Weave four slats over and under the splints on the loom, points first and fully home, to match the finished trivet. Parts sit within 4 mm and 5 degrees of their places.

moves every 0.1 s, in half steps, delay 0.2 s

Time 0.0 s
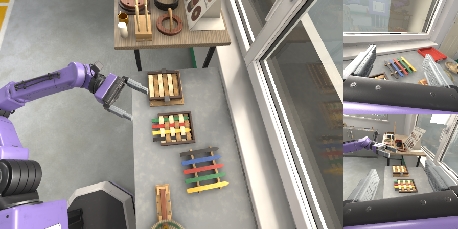C568 R491604218504507600595470498094e471607081 L485633311590507458458500409094e357650311

hold
B498500506
B494500521
B490500540
L494498501 B487499553
R495498503 B486499556
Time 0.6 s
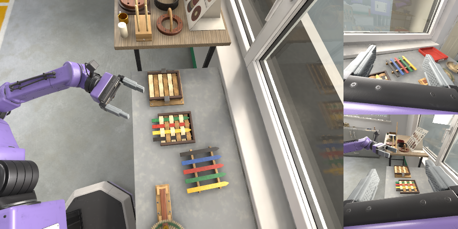C568 R489604220500507600596470502094e472607082 L480633313592507461461500408094e354650310

L496500502 B487499548
B491500531
R504500498 L504500498 B496500512
R506502498
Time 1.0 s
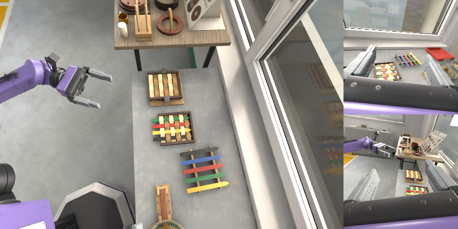C568 R478604232485507599594470516094e483607093 L454633322597507475475500403094e331650299

hold
L502500499
hold
hold
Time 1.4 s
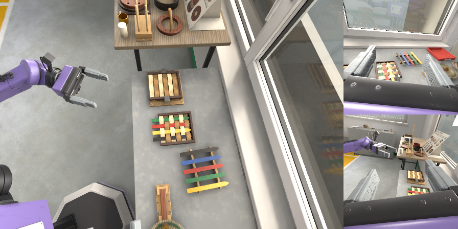C568 R478604232485507599594470517094e484607094 L453633322597507476476500403094e327650297

hold
hold
L502498499
L508494499501500497500
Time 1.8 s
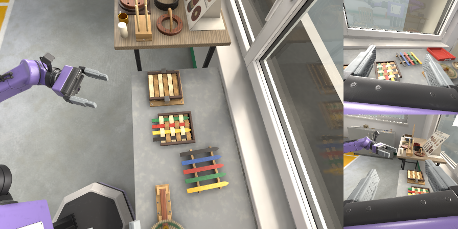C568 R477604232485507599594470517094e484607094 L453633322597507476476500403094e328650298

L523486498502500495500
L541476495501500491500e522482528
L561466491501500487500e533474541
L579458489502498484500e543466550
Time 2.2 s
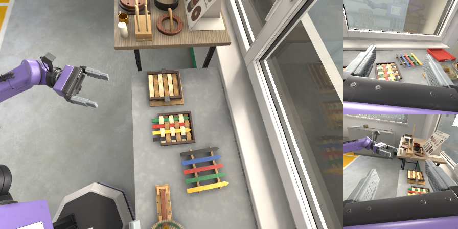C568 R477604232485507599594470517094e484607094 L455632322597506476476501403094e328650298

L595454485502496482500e559464559
L612454478499492481500e572458564
L627460472497488482500e586460567
L639472465497486486500e603460567
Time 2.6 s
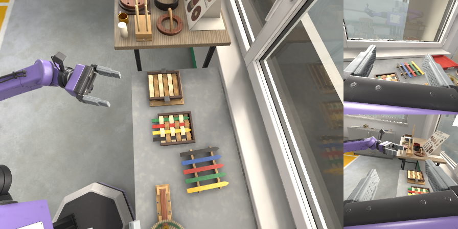C568 R477604232485507599594470517094e484607094 L467626320597498477477504403094e335645306

L650486455496482491500
L656506444497480497500
L658530432496478506500e651470553
L656556416496476517500e660480541
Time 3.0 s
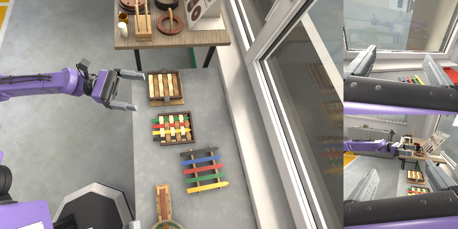C568 R477604232485507599594470517094e484607094 L489621315598490484484504401094e350638316

L647584398498476529500e667490527
L632612382498478539500e674500512
L610632369500478549500e672506495
Re500504500 L583644367498480555500e662516482
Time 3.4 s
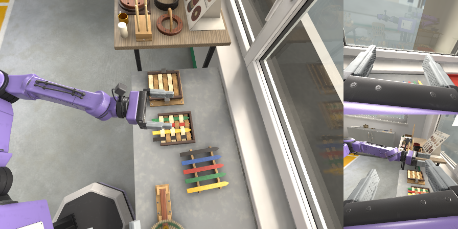C568 R477604232485507599594470517094e484607094 L514629302600498496496501400094e374634324

L554646369495480560500e652522471
L528644373492480561500e634532463
L505634376492482561500e621534457
L485626379491486559500e608536452
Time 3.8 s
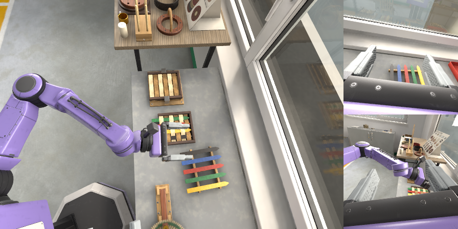C568 R477604232485507599594470517094e484608094 L526648284597522505505500400094e399636322

L472612384492490557500e593536451
L463598392494492552500e580532452
L459582404495494547500e568528454
L457566418496498540500e553526460
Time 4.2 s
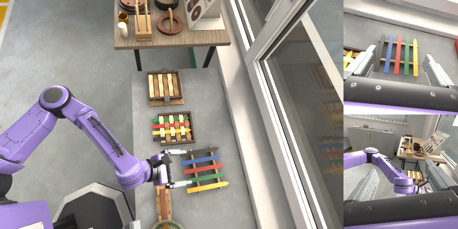C568 R477604232485507599594470517094e484607094 L526670263583555511515498401094e417642315

L461548433497498531500e541520467
L470534451498500522500e527516477
L480520471499500513500
hold
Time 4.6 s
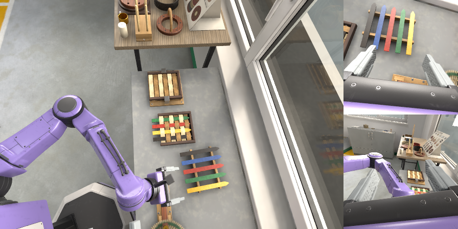C568 R477604232485507599594470517094e484607094 L519680251569571511517500401094e427646309

L496504495500500504500
hold
hold
hold
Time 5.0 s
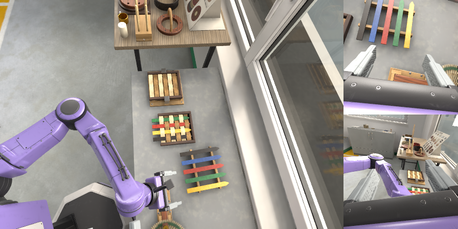C568 R477604232485507599594470517094e484607094 L518682248566575511517500401094e429647307

L511516506500500500460
L521532511500500500460
L533550517500500500460
L540560521500500500476
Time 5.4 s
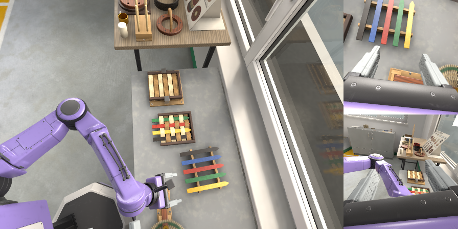C568 R477604232485507599594470517094e484607094 L518683248565575511517500401064e429647307

L542566520
L543566522499500498500
L540566519
L538562515
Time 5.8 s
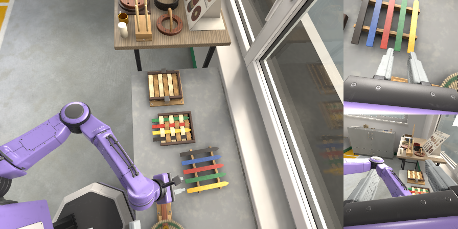C568 R477604232485507599594470517094e484607094 L524693251565575511517500401030e430651305

L536560510
L533556509
L530550506
L523540504
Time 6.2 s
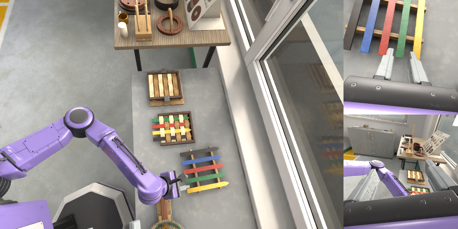C568 R477604232485507599594470517094e484607094 L530701254566575511517500401030e431656303

L516526502
hold
hold
L500502500500500500470
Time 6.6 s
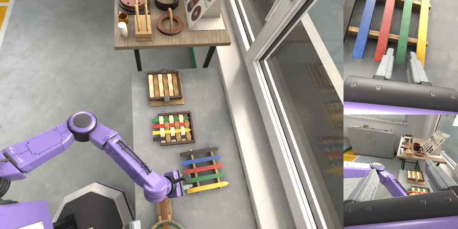C568 R477604232485507599594470517094e484607094 L534708254566575511517500401030e432660300

hold
hold
hold
L498498501
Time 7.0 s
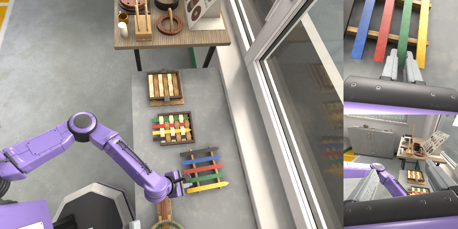C568 R477604232485507599594470517094e484607094 L535709254566574511517500401017e432660300

L500490500
L500478500
L500460500e501488504
L500448500
L501442502
L501444502
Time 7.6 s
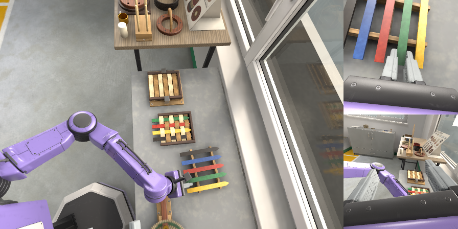C568 R477604232485507599594470517094e484607094 L534707254566575511517500401017e433659300

L500462500
hold
hold
hold
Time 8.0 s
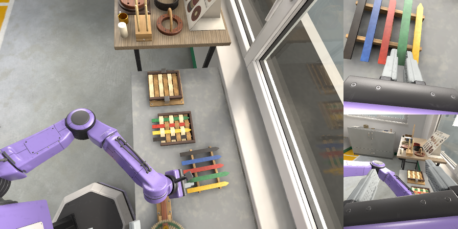C568 R477604232485507599594470517094e484607094 L534698255566574511517500401017e433655301

L500498500
hold
L497498503
L486500518
L470500538
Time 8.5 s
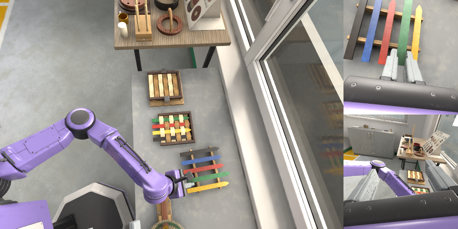C568 R477604232485507599594470517094e484607094 L535697254566575511517500401017e433655301

L450500564
L433498586500502500500
L421498601
L415498608e387498568
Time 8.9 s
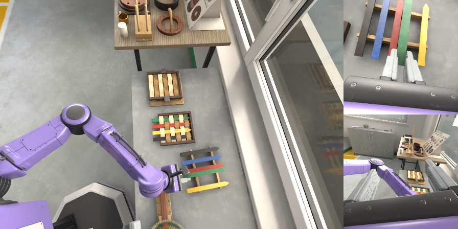C568 R477604232485507599594470517094e484607094 L530697261566574511517500401017e429655305

L412500611
L410500612500502500500
L411500614
L411498614
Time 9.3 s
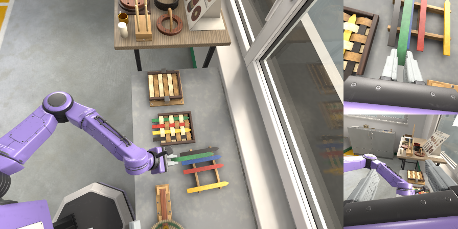C568 R477604232484507599594470517094e484608094 L517697277566574510516500401017e412654316

L411498614501502502500
L410498612
L410498612
L411498614500502500500
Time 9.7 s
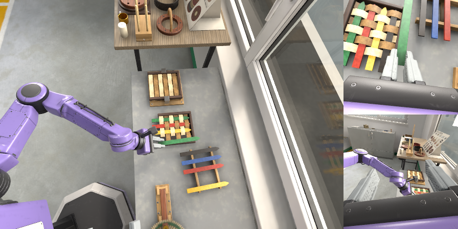C568 R477604232484507599594470517094e484608094 L504697293566574510515500401017e392650323

L411498614
L411498614
L411498614
L411498614500502500500
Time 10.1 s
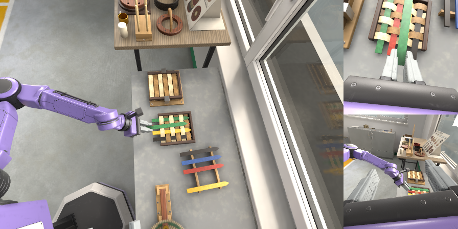C568 R477604232484507599594470517094e484608094 L489696313566575509513500401017e373645323

L410498612
L410498612
L411498614
L411498614500502500500
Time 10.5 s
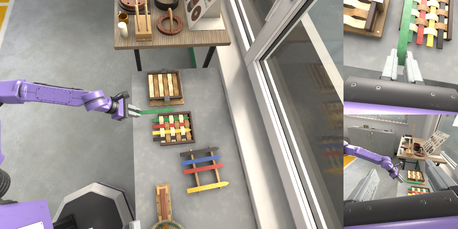C568 R477604232484507599594470517094e484608094 L475696331566575508513500401017e358639320

Re499500498 L410498612e457478478
L410498612e467480481
L410498612
L413498613500502500500
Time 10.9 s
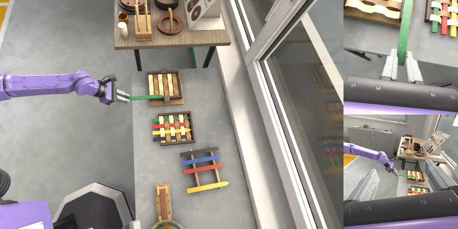C568 R477604232485507599594470517094e484608094 L461696348566575508512500401017e349636316

L412500611
L417506607
L432524591
L451544568
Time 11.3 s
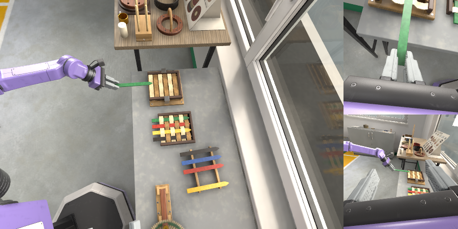C568 R477604232485507599594470517094e484608094 L447696366566575507511500401017e345634314

L475556542
L490554523
L497538510
hold
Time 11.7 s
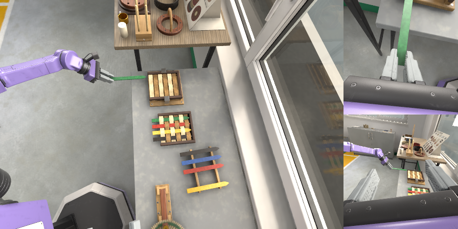C568 R477604232485507599594470517094e484608094 L439701376566575507511499401017e347636315

hold
L500502500
hold
hold
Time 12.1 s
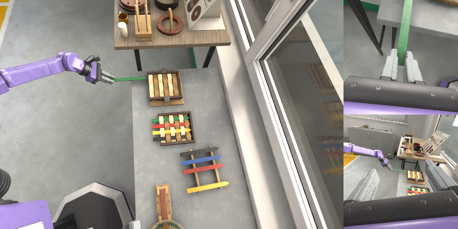C568 R477604232485507599594470517094e484608094 L439706378566575507511500401017e348637316

L510500498500502500500
L519500499
L528500500
L533500502499502498500
L536496505
L543494505
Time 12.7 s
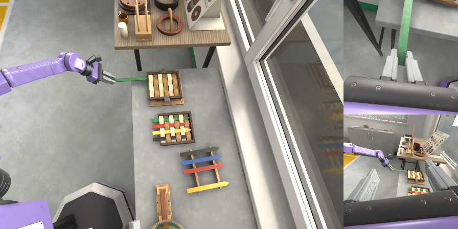C568 R477604232485507599594470517094e484608094 L441706377566575506510500400017e350638317

L546494503
L551498504
L558500505
L569502506
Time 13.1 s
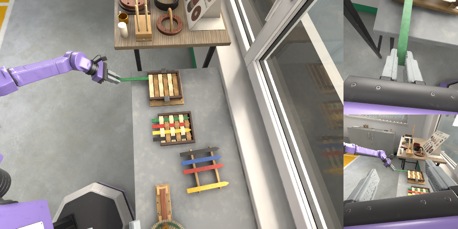C568 R477604232485507599594470517094e484608094 L447706378567574506509499400017e354639319

L580500508
L591500508
L598498509
L598500509
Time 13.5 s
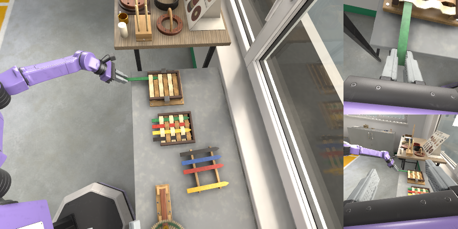C568 R477604232485507599594470517094e484608094 L456706379567574506509499400017e362641321

L589498508
L578498506e571520505
L562500504
L546500503
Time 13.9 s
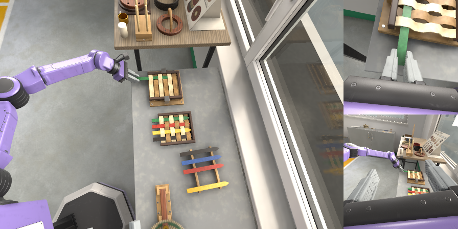C568 R477604232485507599594470517094e484608094 L471706380567574505509499400017e375644324

L529500502
hold
hold
hold
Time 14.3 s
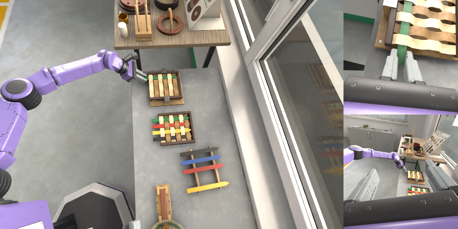C568 R477604232485507599594470517094e484608094 L480706381567574506509499400017e383646324

hold
L504500499500500500510
L504500499500500500504
hold
hold
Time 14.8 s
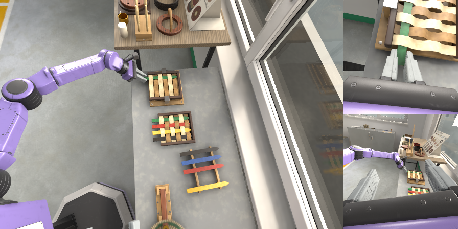C568 R477604232484507599594470517094e484608094 L481706381566575506509499400019e383646324

L498496501
L498476501
L501454497
L508436477
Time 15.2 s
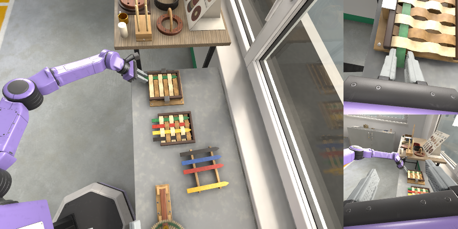C568 R477604232485507599594470517094e484608094 L482706381566575506509499400021e384646324

L515432451
L526450417500498500500
L535472390
L540490371500498500500
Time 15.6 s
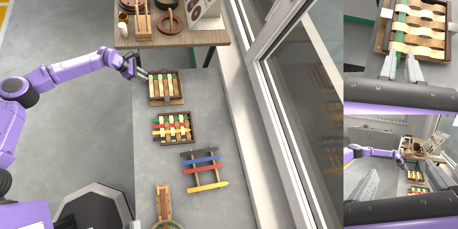C568 R477604232485507599594470517094e484608094 L482699380566574506509499400021e381643324

L543496363500498500509
L546498358
L544500359500498500500
L545500356
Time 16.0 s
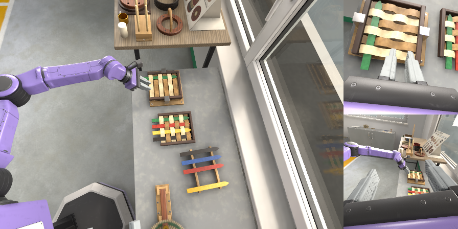C568 R477604232484507599594470517094e484608094 L488694361566575507511500401030e375641324

L543502357
L546500358499498498500e530506501
L544500359e541510501
L544500359498498501500
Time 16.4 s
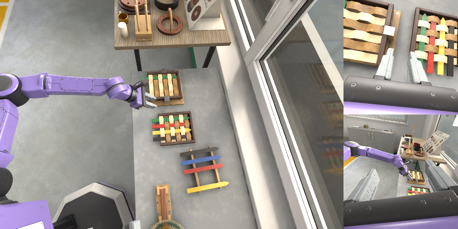C568 R477604232485507599594470517094e484608094 L494694341566575508512500401030e377640324

L544500359498498501500
L544500359
L546500358500498500500
L546500358
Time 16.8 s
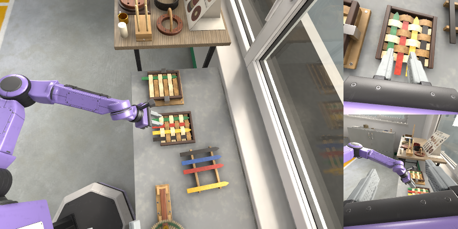C568 R477604232485507599594470517094e484607094 L501694319566575508513500401030e384641324

L544500359500498500500
L544500359500498500500e601512474
L542500359500496500500
L542500364
